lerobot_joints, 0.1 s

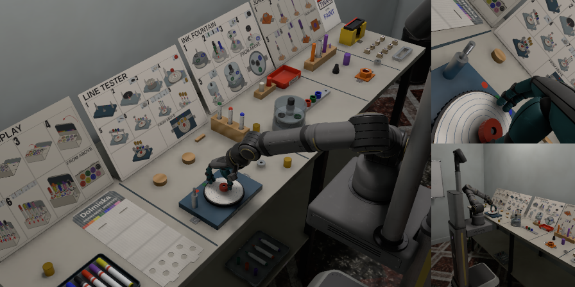R joints -103 48 -71 114 43 24 15, 424 276 896, -1 0 -100, 100 0 -1, 48, tips 6 6 104, 20 67 105, 6 66 105. Torso joints 531. Base. Camera -266 1132 1920, 50 -61 -62, -78 -63 -1
{"j1.pos": -103.4, "j2.pos": 47.6, "j3.pos": -70.8, "j4.pos": 113.9, "j5.pos": 43.1, "j6.pos": 24.2, "j7.pos": 14.9, "grip.pos": 59, "thumb_x.pos": 5.9, "thumb_y.pos": 6.3, "thumb_z.pos": 103.9, "index_x.pos": 19.8, "index_y.pos": 66.7, "index_z.pos": 105.4, "middle_x.pos": 5.6, "middle_y.pos": 66.4, "middle_z.pos": 105.3, "t1.pos": 531.1, "forward.pos": 0.0, "left.pos": 0.0, "turn_left.pos": 0.0}

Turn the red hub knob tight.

{"j1.pos": -101.4, "j2.pos": 50.4, "j3.pos": -70.4, "j4.pos": 110.3, "j5.pos": 45.0, "j6.pos": 26.2, "j7.pos": 14.9, "grip.pos": 45, "thumb_x.pos": 15.5, "thumb_y.pos": 7.9, "thumb_z.pos": 104.9, "index_x.pos": 19.9, "index_y.pos": 67.1, "index_z.pos": 105.5, "middle_x.pos": 5.5, "middle_y.pos": 66.5, "middle_z.pos": 105.3, "t1.pos": 531.4, "forward.pos": 0.0, "left.pos": 0.1, "turn_left.pos": 0.0}
